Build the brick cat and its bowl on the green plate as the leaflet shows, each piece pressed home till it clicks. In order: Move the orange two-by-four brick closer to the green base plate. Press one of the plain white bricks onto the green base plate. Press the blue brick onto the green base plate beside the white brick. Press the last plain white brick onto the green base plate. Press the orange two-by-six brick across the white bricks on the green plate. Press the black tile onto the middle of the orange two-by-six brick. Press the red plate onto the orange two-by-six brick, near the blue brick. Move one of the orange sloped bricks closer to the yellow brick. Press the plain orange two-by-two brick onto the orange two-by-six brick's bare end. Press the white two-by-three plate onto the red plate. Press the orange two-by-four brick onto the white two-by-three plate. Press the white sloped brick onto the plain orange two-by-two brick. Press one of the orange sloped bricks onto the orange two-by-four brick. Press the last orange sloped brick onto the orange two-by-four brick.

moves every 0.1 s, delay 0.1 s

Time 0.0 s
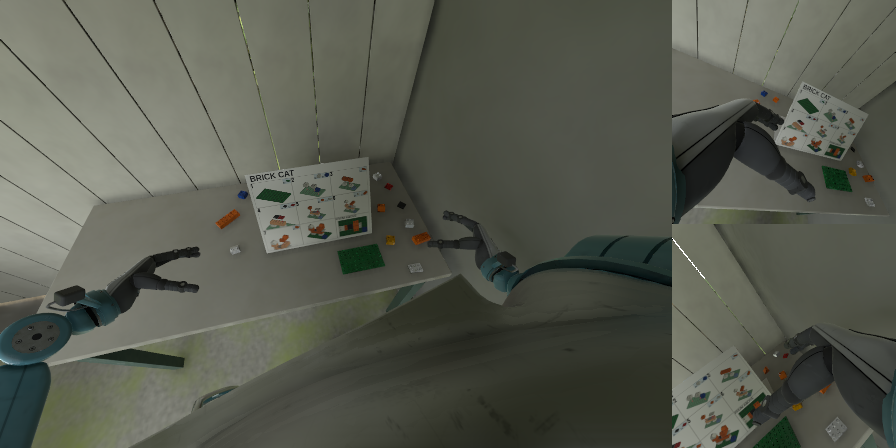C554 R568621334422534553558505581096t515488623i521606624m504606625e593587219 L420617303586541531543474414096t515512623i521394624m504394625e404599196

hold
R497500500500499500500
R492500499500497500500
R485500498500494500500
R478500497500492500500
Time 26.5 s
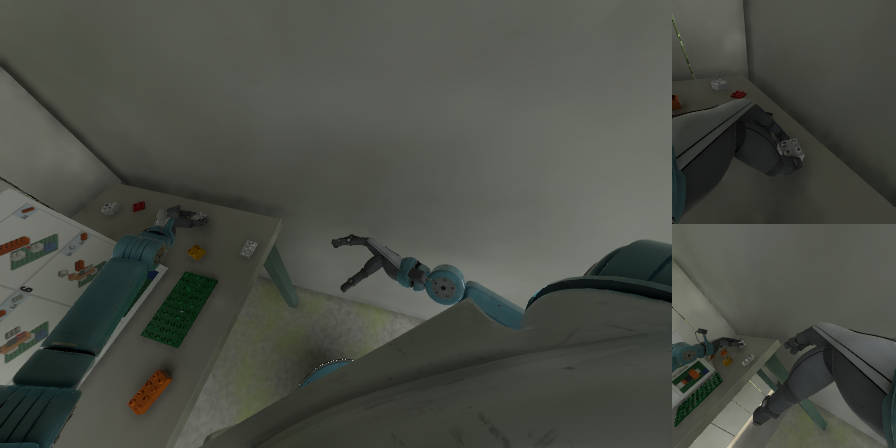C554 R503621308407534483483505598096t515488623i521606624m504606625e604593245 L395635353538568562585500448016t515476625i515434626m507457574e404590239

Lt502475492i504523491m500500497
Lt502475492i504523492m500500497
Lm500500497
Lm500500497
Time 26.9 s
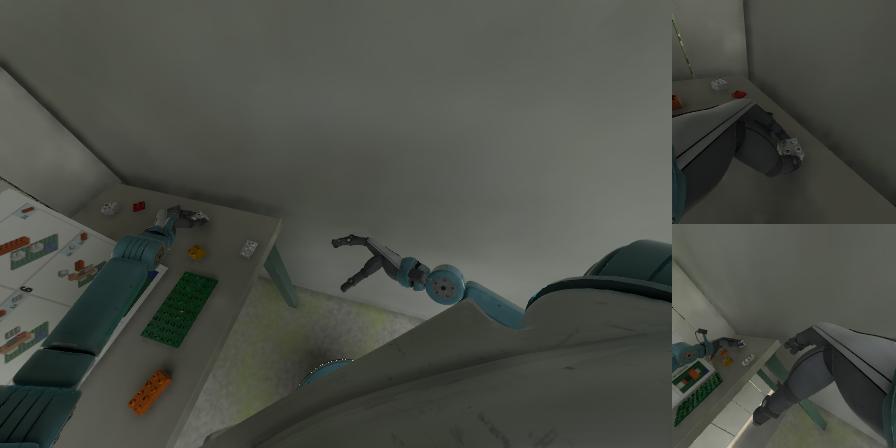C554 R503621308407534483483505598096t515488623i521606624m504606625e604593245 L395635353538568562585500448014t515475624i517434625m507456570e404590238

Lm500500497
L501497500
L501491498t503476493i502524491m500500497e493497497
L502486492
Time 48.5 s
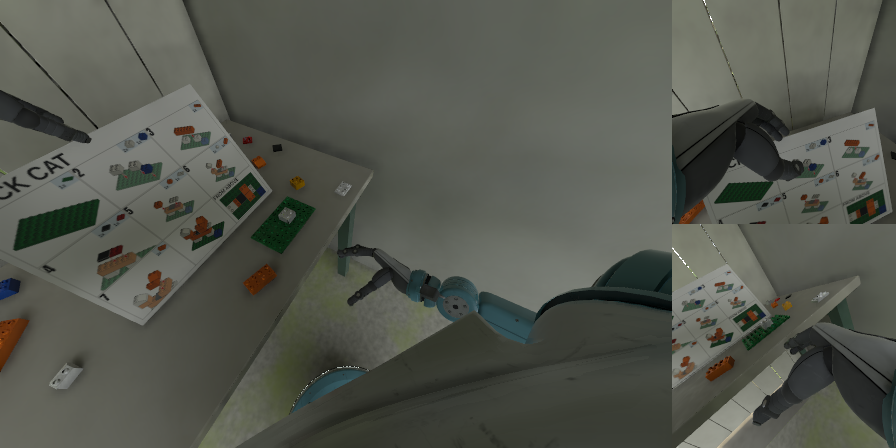C554 R506620301407534483483505598096t515488623i521606624m504606625e611587244 L401544323521584551589506454047t515483624i521421625m504421625e395566250

R500500500 L451490481495505504500m500499500e465472461
L451493481494505504500e475479466
L451495481494506504500
L451498481494506504500
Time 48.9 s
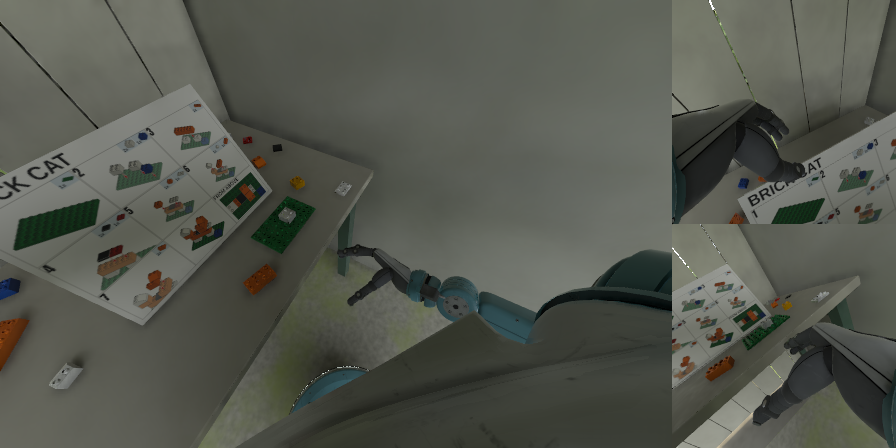C554 R507621301407534483483505598096t515488623i521606624m504606625e611587244 L380541315519589542584507446051t515486624i521420625m504420625e381555235

L450502481494506505500
L450506481495506505500
L451510482495505504500
L453515482494505504500
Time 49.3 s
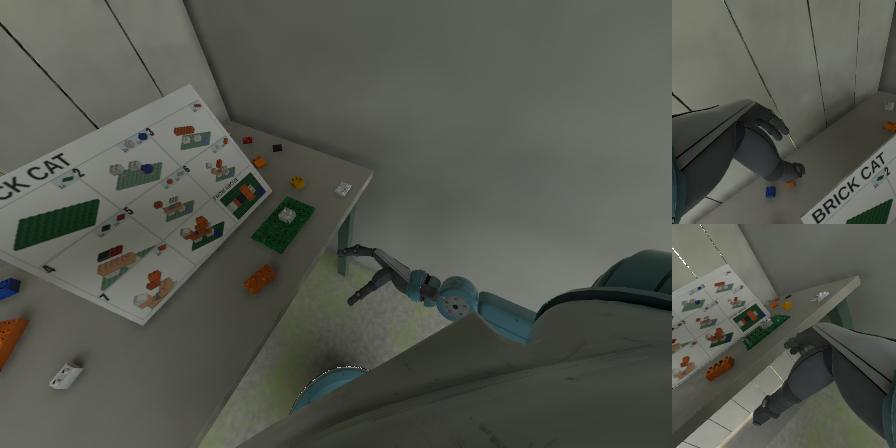C554 R507621301407534483483505598096t515488623i521606624m504606625e611587244 L358542306517593532578507438052t515486624i521420625m504420625e376552226

L455519483494506505500
L457525484494506505500
L460530485494505505500
L465536486494505505500
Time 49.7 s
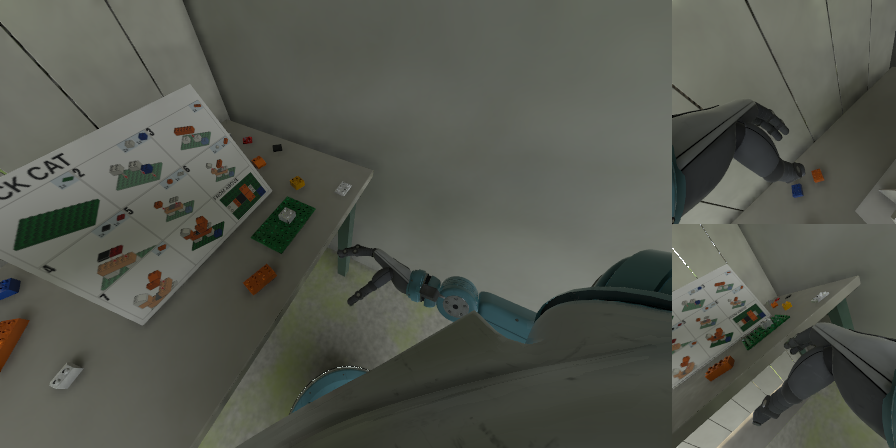C554 R507621301407534483483505598096t515488623i521606624m504606625e611587244 L339551298514596523572506431052t515486624i521420625m504420625e375551220

L470541488494506505500
L475546491494506505500
L480549493494506505500
L486551495495505504500
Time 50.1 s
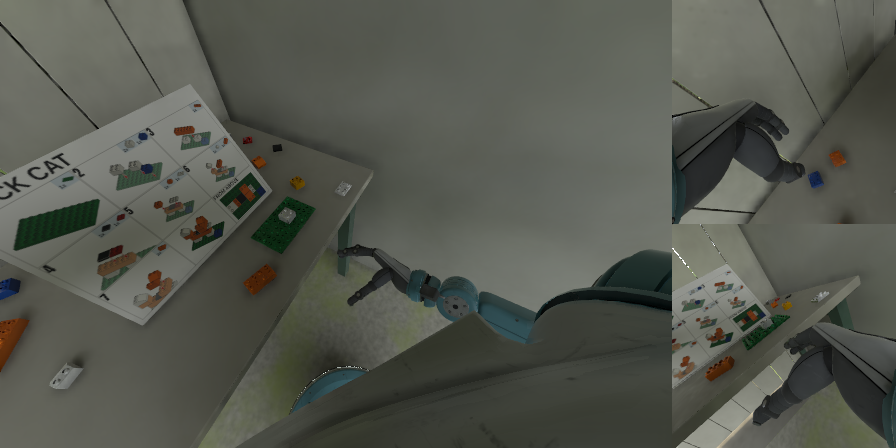C554 R507621301407534483483505598096t515488623i521606624m504606625e611587244 L327570293508599513565504424052t515486624i521420625m504420625e375554216

L490551496495505504500
L493550498495505504500
L496548499496504503500
L498543500497503503500
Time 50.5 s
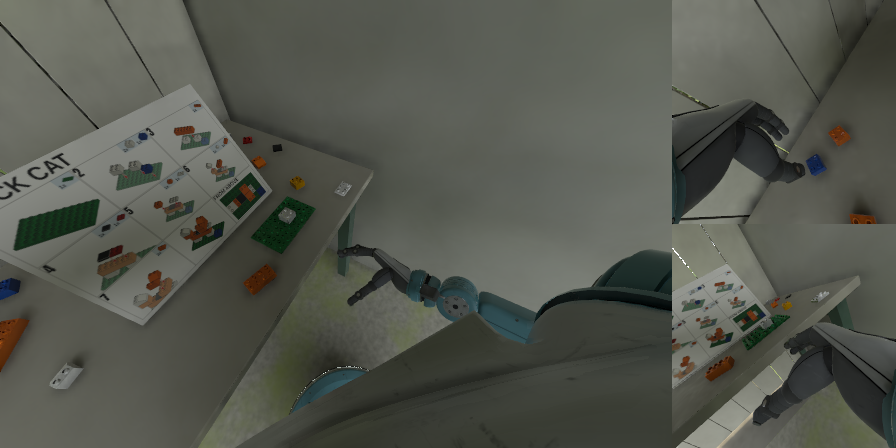C554 R507621301407534483483505598096t515488623i521606624m504606625e611587244 L322591292504600505559502419052t515486624i521420625m504420625e376561214

L499537500497503503500
L500531500497503502500
L500526500498502501500
L500519500499501501500
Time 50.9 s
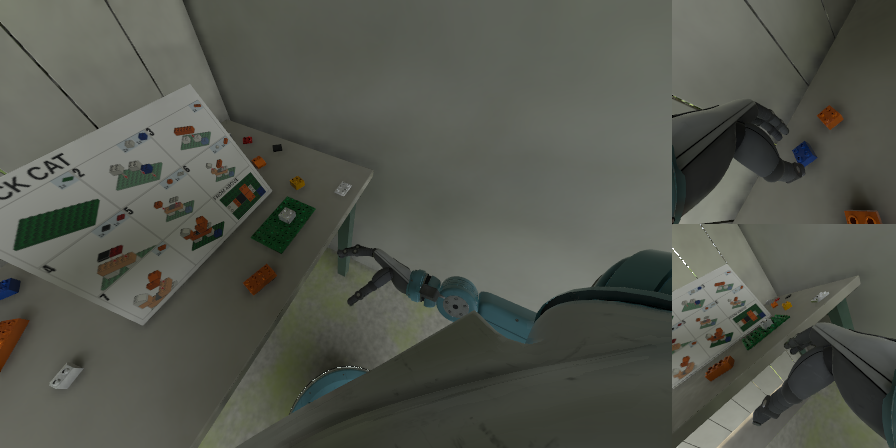C554 R507621301407534483483505598096t515488623i521606624m504606625e611587244 L322607291501600501556500417052t515486624i521420625m504420625e378566215

L500514500
L500509500
hold
hold
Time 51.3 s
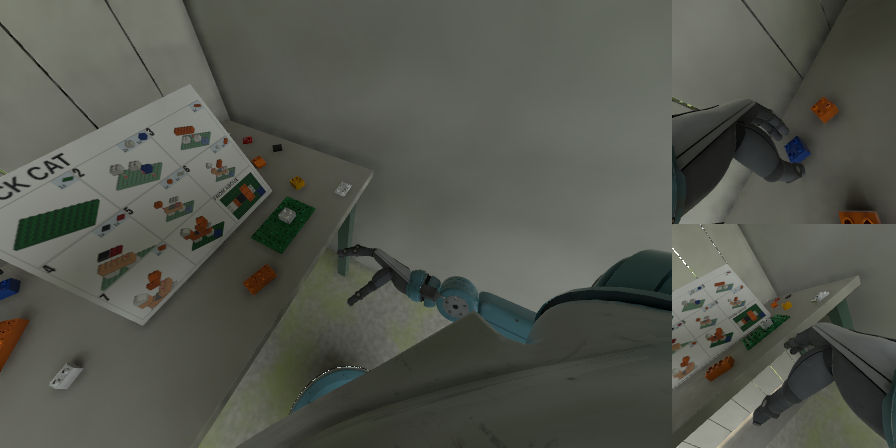C554 R507621301407534483483505598096t515488623i521606624m504606625e611587244 L322612291500600500555500417052t515486624i521420625m504420625e380568215

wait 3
L500501502
L499503503
L499506503500501500500
L499509503
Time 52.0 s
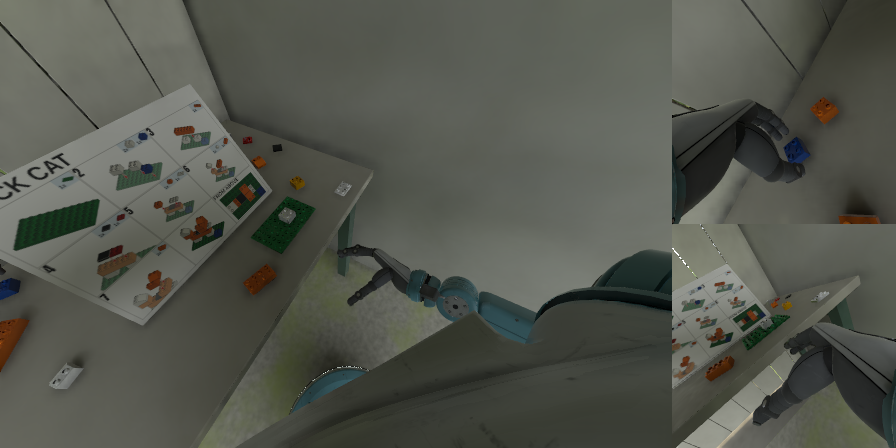C554 R507621301407534483483505598096t515488623i521606624m504606625e611587244 L322613292500600500555500416052t515486624i521420625m504420625e380568216

L499510502
L499509501
L500506500
L500504500
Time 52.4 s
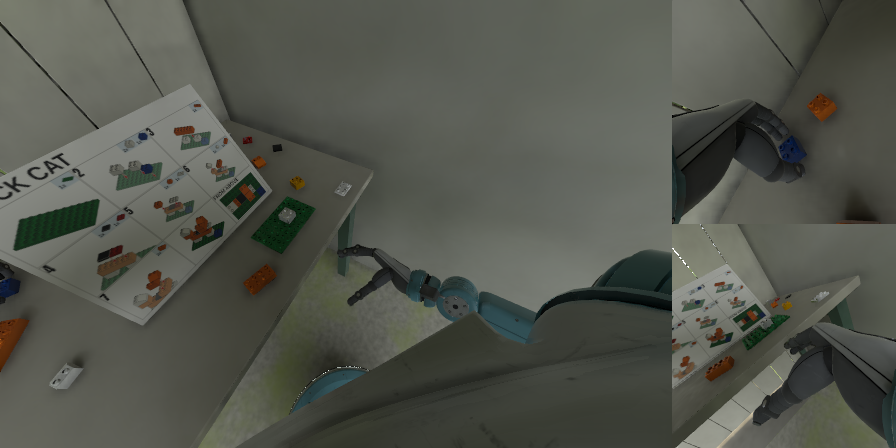C554 R507621301407534483483505598096t515488623i521606624m504606625e611587244 L321617293500600500554500416052t515486624i521420625m504420625e380569218

hold
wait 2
Lt500495500i500505500m500505500
hold
Lt500495500m500505500
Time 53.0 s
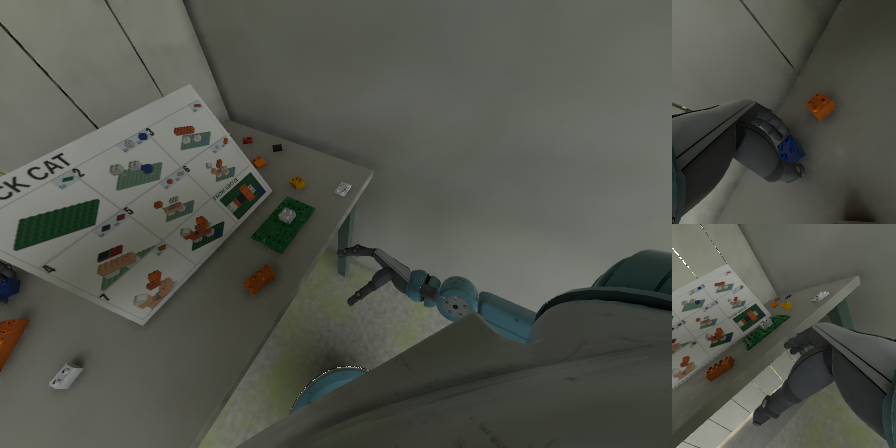C554 R507621301407534483483505598096t515488623i521606624m504606625e611587244 L321617293500600500554500416050t515486624i521421625m504420625e381570218

Lt500496500i500504500m500505500
Lt500496500i500504500m500505500
Lt500496500i500504500m500505500
Lt500496500i500504500m500505500
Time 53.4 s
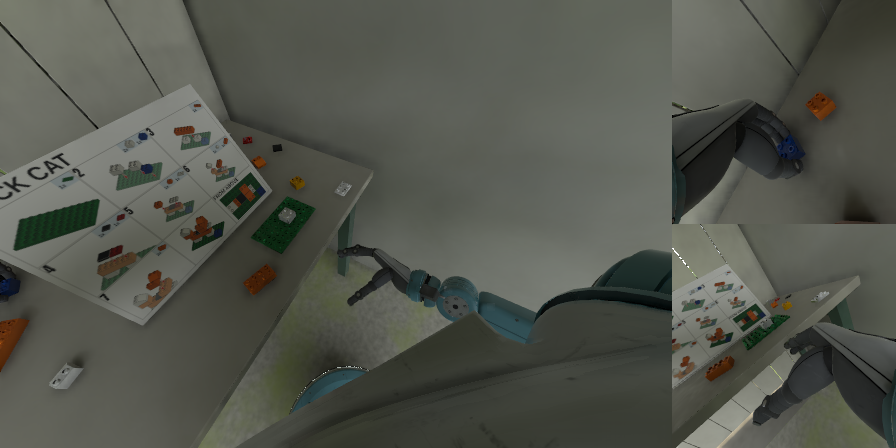C554 R507621301407534483483505598096t515488623i521606624m504606625e611587244 L321617293500600500554500416038t515480625i521427625m504427625e381570218

Lt500496500i500504500m500505500
Lt500495500i500504500m500505500
Lt500500499i500504500m499500500
Lt500501500i500504501m500499500
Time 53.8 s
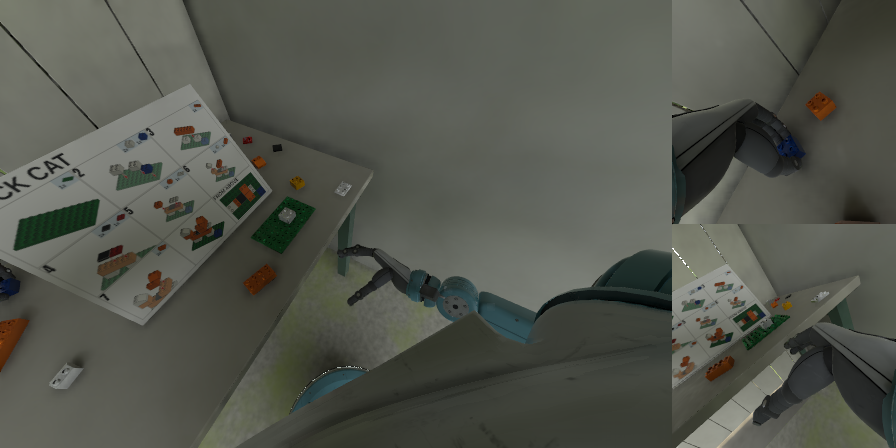C554 R507621301407534483483505598096t515488623i521606624m504606625e611587244 L321617293500600500554500416029t515476625i521431625m504432625e381570218

L500501500t500494499i500502500m500502499
Lt501484497i500506498m501506498
Lt502476493i500511496m500508497
Lt502477493i499512496
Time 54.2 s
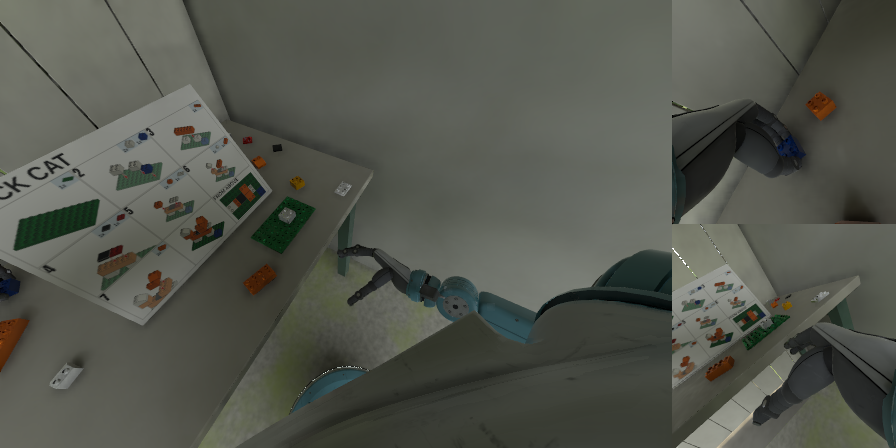C554 R506621301407534483483505598096t515488623i521606624m504606625e611587244 L321617293500600500554500416028t515476624i521433626m504433625e381570218

L500500500i499513496m500509497
hold
hold
L500493500
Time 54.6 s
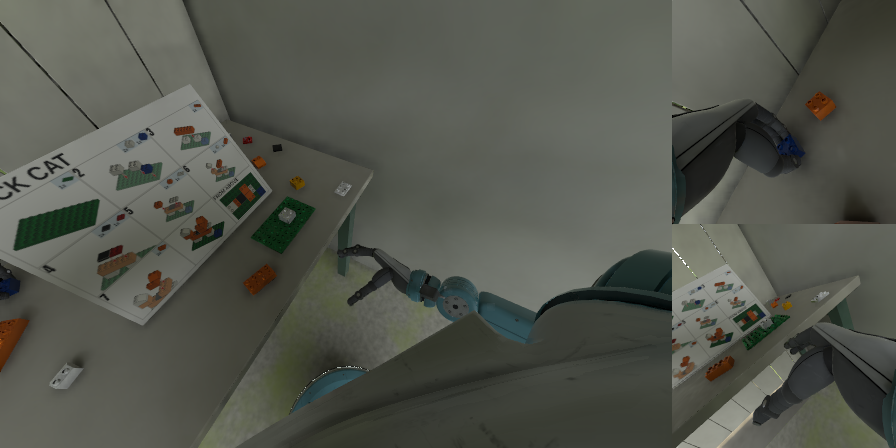C554 R507621301407534483483505598096t515488623i521606624m504606625e611587244 L321617293500600500554500416026t516474624i521433625m504433625e381570218

L500485499499501500500
L502476496
L504469493500502500500
L508461488500503500500
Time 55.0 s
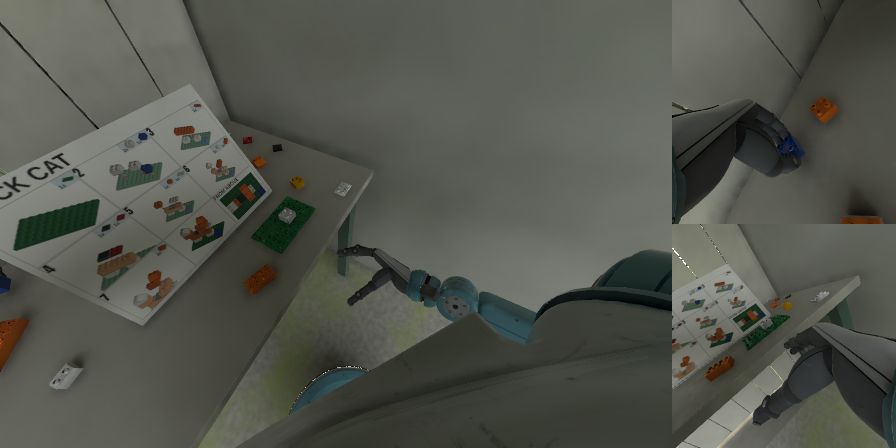C554 R507621301407534483483505598096t515488623i521606624m504606625e611587244 L321613292500600499554500416026t516474624i521433625m504433625e380568217

L513457484500503499500
L519456481500504499500
L525457479500505499500
L531461479500506500500
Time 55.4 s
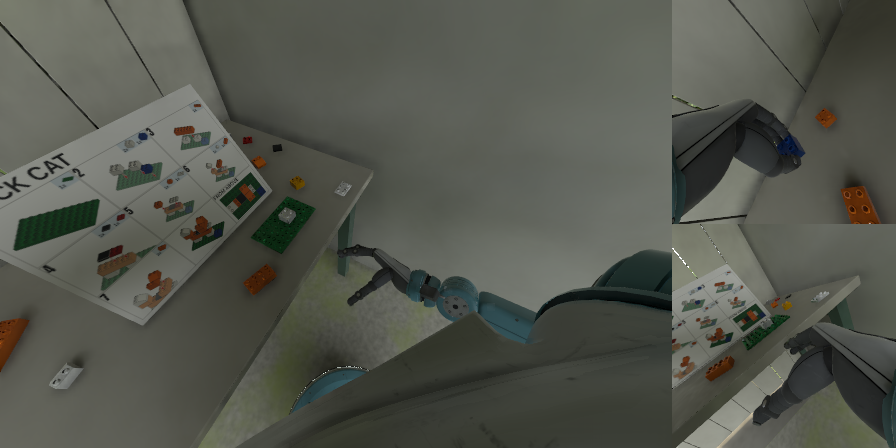C554 R507621301407534483483505598096t515488623i521606624m504606625e612587244 L327594286500600500550500413026t516474624i521433625m504433625e377563207

L536464481500506500500
L541468483500507499500
L544471486500508498500
L547474489500508499500e499480478
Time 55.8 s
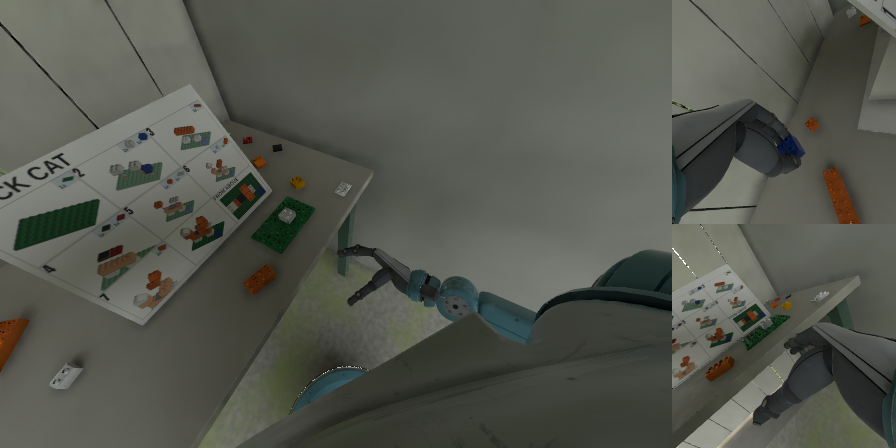C554 R506621301407534483483505598096t515488623i521606624m504606625e612587244 L339580279499600500543500410026t516474624i521433625m504433625e375557193

L549476492499508499500e499480483
L551480494499509499500e500486489
L551482497500509499500
L552485500500508499500
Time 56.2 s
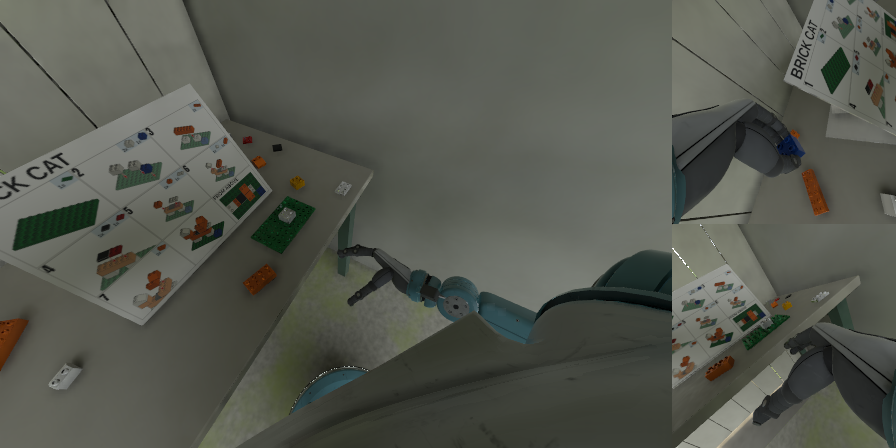C554 R507620301407534483483505598096t515488623i521606624m504606625e611587244 L362568274499600499530499405026t516474624i521433625m504433625e375549185

L553487504500508498500
L554489506500508498500
L553491508500508499500
L553493511500508500500t500479494
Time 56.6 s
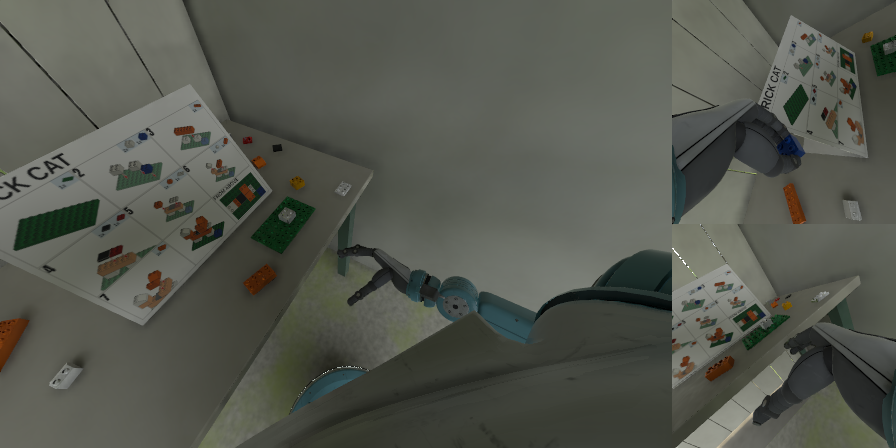C554 R506621301407534483483505598096t515488623i521606624m504606625e611587244 L385562275500600499519499402026t516474624i521433625m504433625e374551191

L553495513500508499500
L553497515500509499500
L552499516500509499500e504500547
L551500518500508499500e505492544
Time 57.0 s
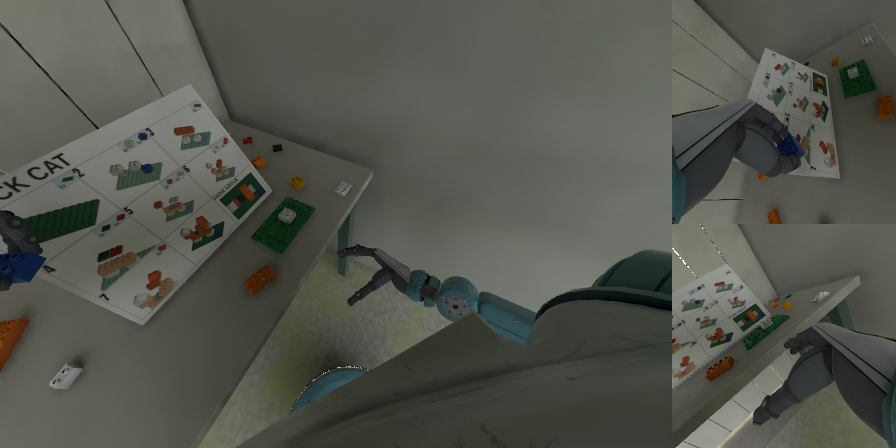C554 R506621301408534483484505598096t515488623i521606624m504606625e611587244 L408560280500600499507499400026t515474624i521433625m504433625e374555210

L550502520500508499500e509491545
L550504523500508500500e512491546
L549506524500508500500e515492544
L547507526500508499500e520497543
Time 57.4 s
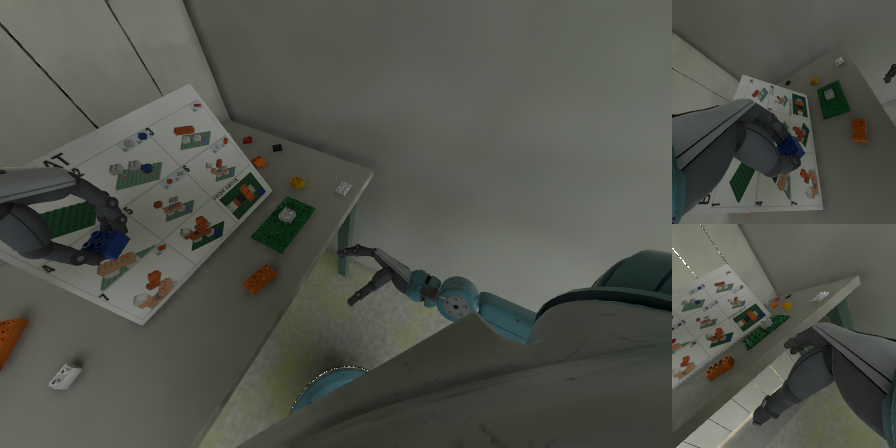C554 R507620301407534483484505599096t515488623i521606624m504606625e611587244 L429561289500600499495499400026t515474624i521433625m504433625e378552230

L545509528500508499500
L544512530501508499500
L543514531501508499500
L540516532501508500500
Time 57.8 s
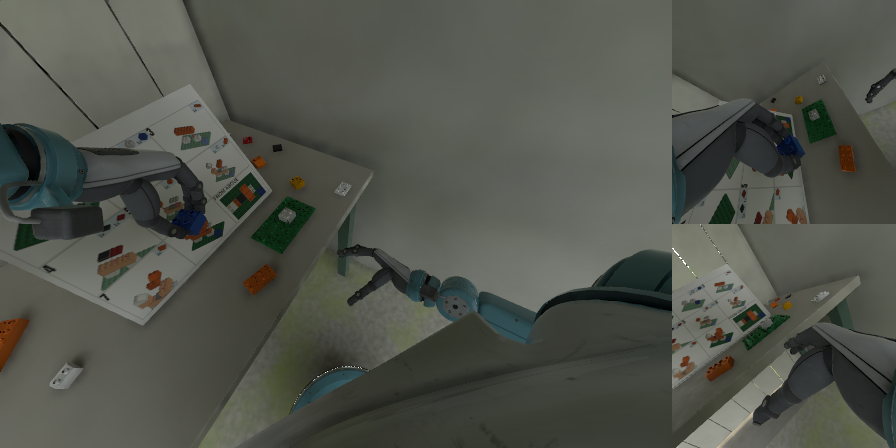C554 R506621301407534483483505598096t515488623i521606624m504606625e611587244 L449565301500600498483498401026t515474624i521433625m504433625e388552248

L537518534500508500500
L534520536500508499500
L532523537501508499500
L528527538501508499500
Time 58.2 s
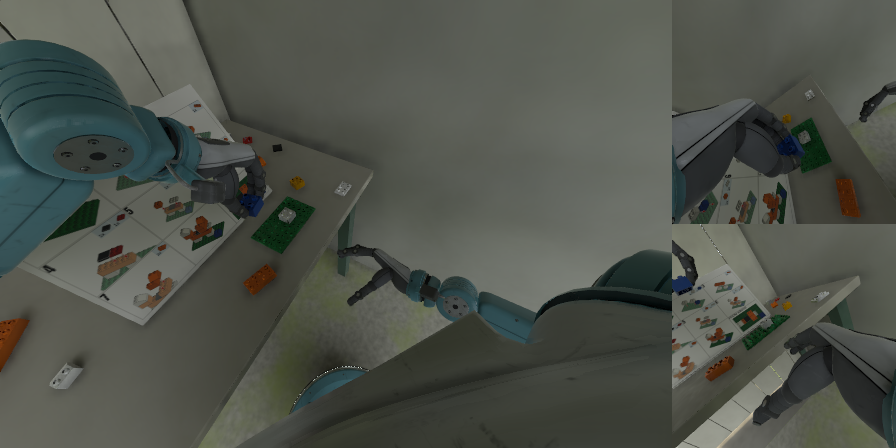C554 R506621301408534483484505599096t515488623i521606624m504606625e611587244 L466573315500600498472498404026t515474624i521433625m504433625e401555261

L524530539501508500500
L519533539501507500500
L515536537501506499500
L509538534501506499500
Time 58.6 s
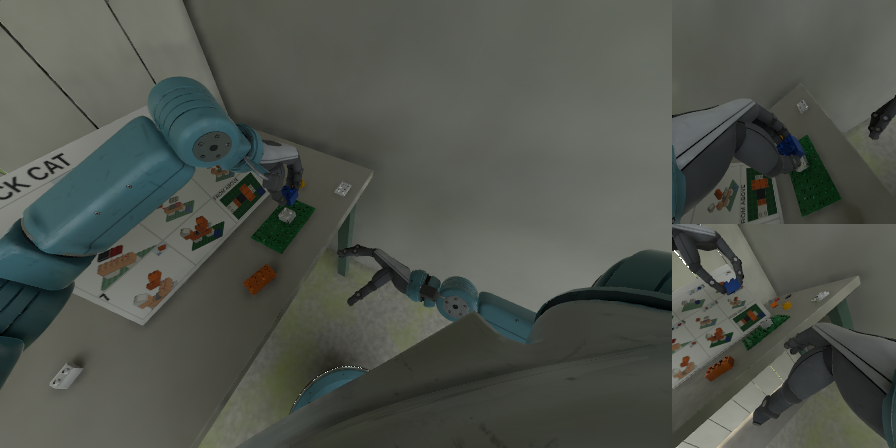C554 R506621301408534483484505599096t515488623i521606624m504606625e611587244 L477585331499600498461498408026t515474624i521433625m504433625e413559267

L504539529501505499500
L501537523501504500500
L499535517500503500500
L498530511500503499500
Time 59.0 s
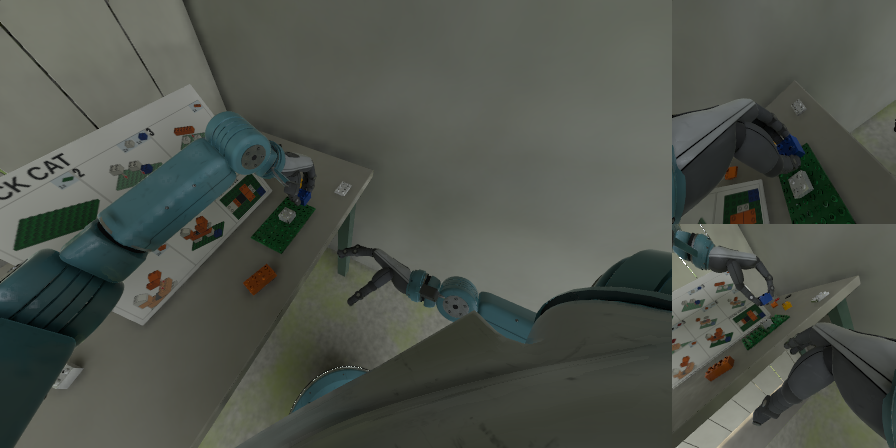C554 R506621301407534483484505599096t515488623i521606624m504606625e611587244 L480601344499600498454498411026t515474624i521433625m504433625e422564270

L498525506e502507498
L498518503501501500500
L498512502
L500507500
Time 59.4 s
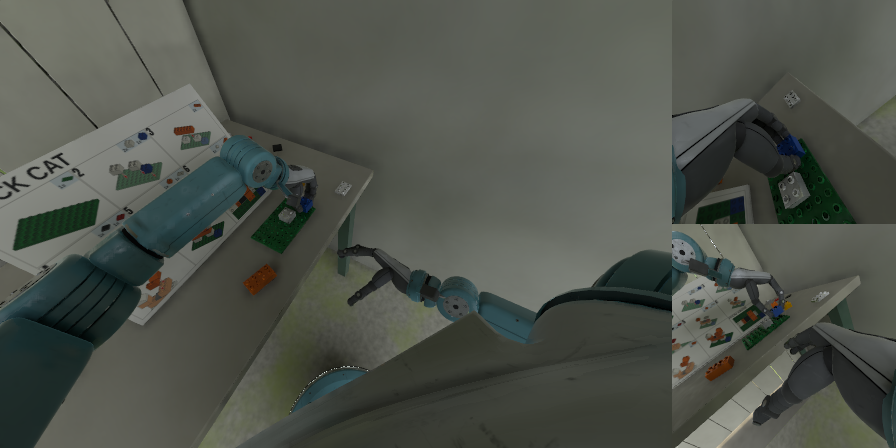C554 R507620301408534483483505598096t515488623i521606624m504606625e611587244 L479611347500600498451498413026t515474624i521433625m504433625e424567269

L500504500t502479494
hold
hold
hold
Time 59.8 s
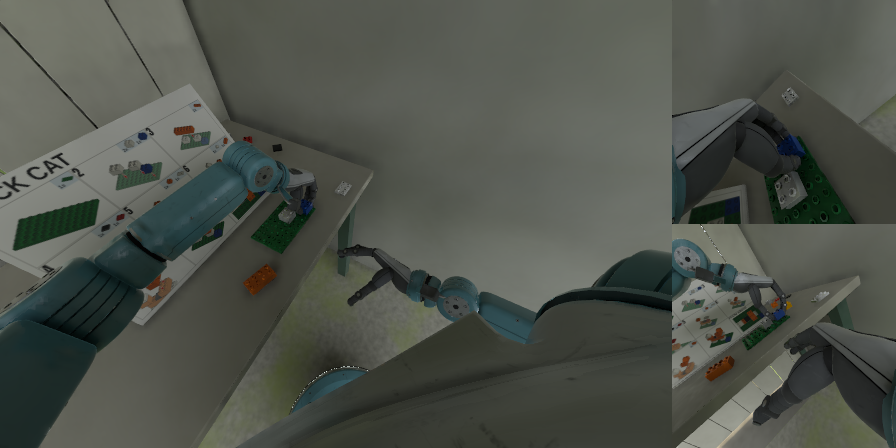C554 R507620301407534483483505598096t515488623i521606624m504606625e611587244 L479614347500600499451499413026t515474624i521433625m504433625e424568269

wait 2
L502500500
L504500501
L504500501
L503500501
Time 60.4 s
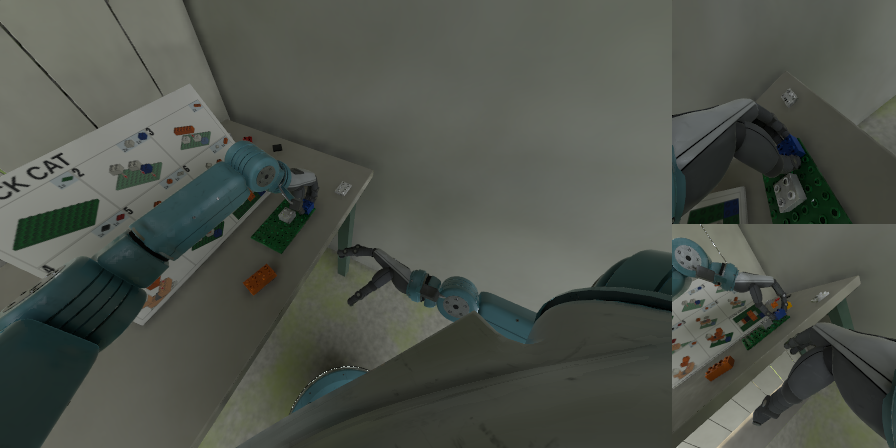C554 R507620301407534483483505598096t515488623i521606624m504606625e611587244 L480614347500600499451499413026t515474624i521433625m504433625e425568269

hold
L501500500
L501500500500501500500
hold
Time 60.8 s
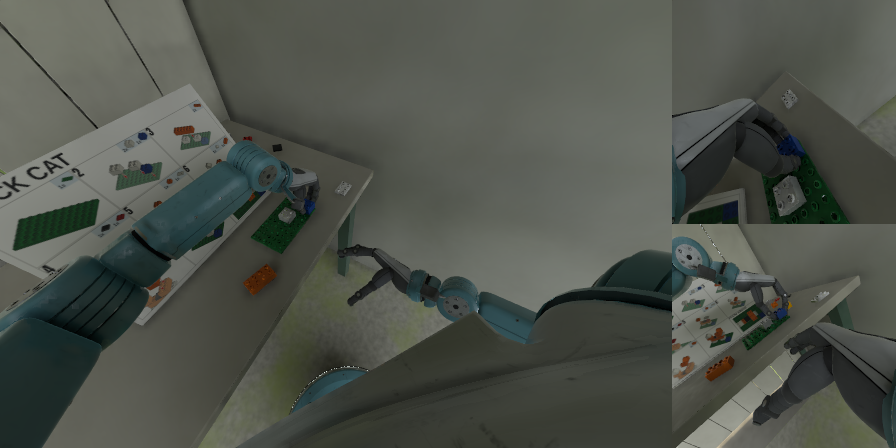C554 R507620301407534483483505598096t515488623i521606624m504606625e611587244 L481614348500600499451499413026t515474624i521433625m504433625e426568269

hold
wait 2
L499501500501500501500
hold
L500502501
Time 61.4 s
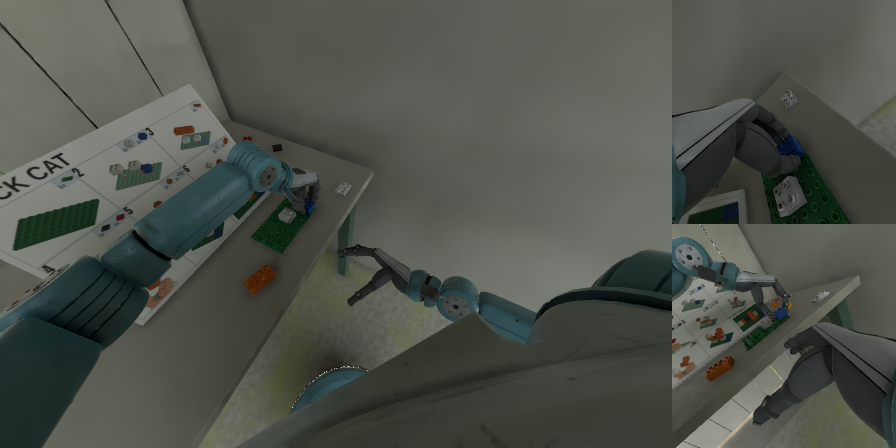C554 R507620301407534483483505598096t515488623i521606624m504606625e611587244 L481614348499600499450499413026t515474624i521433625m504433625e426568269

L500502502
L500503502
Le499496502
L500502502
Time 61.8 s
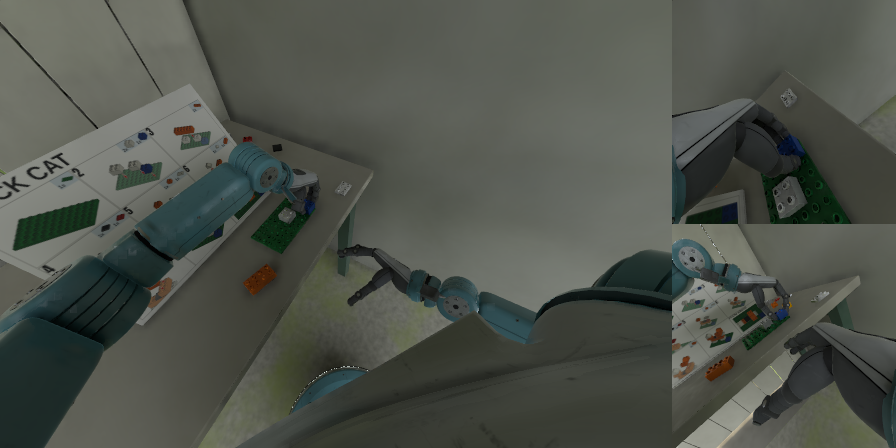C554 R507620301407534483483505598096t515488623i521606624m504606625e611587244 L481615348499600499450499413026t515474624i521433625m504433625e426568269

Le499494502
L500501502
hold
L500502500
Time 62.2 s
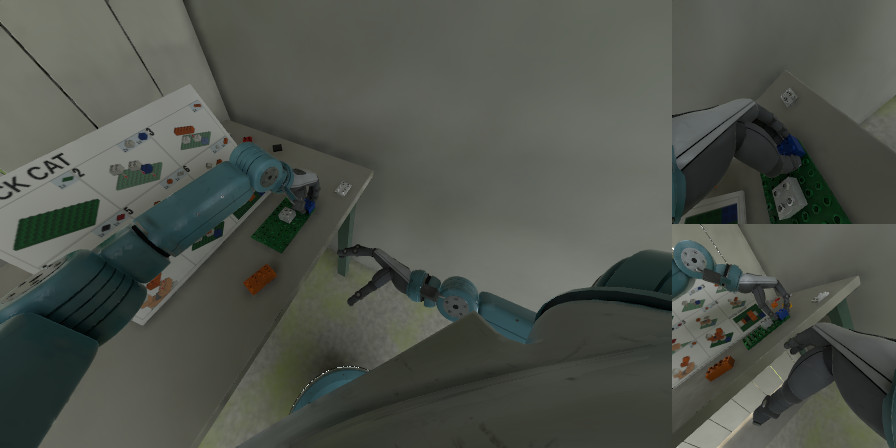C554 R507620301407534483483505599096t515488623i521606624m504606625e611587244 L481615349499600499450499413026t515474624i521433625m504433625e426566270

L500504498
L499505498
L499506497499500500500
L499507497
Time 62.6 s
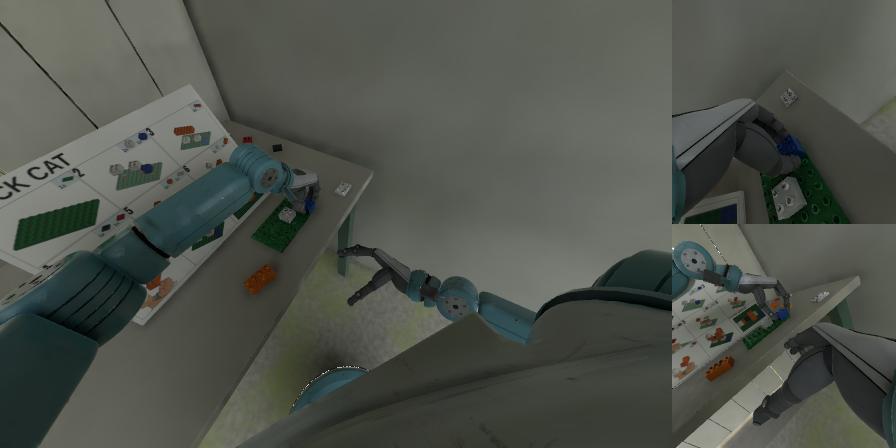C554 R506621301407534483483505598096t515488623i521606624m504606625e611587244 L481615349499600500450500413026t515474624i520433625m504433625e426566270

L499508497
L498508498499500501500
L499506498
L499503499
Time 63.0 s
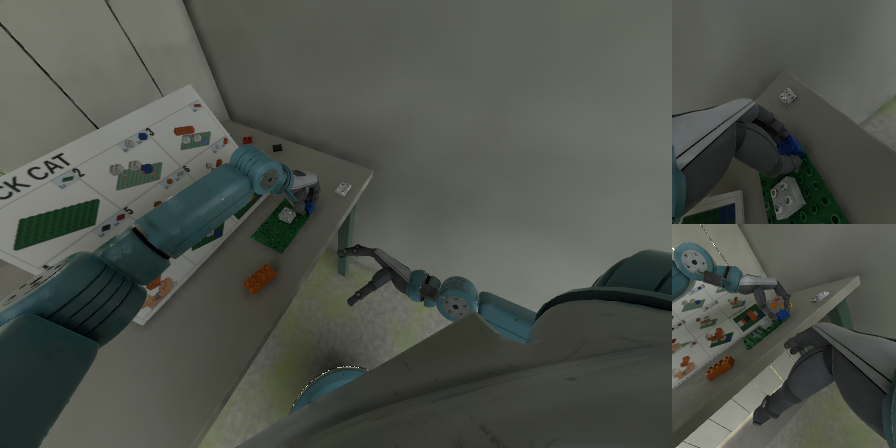C554 R506621301407534483483505598096t515488623i521606624m504606625e611587244 L481616349499600500450499413026t515474624i520433625m504433625e426567270

L499501499
L500500499
L500501499500500500500
hold
hold
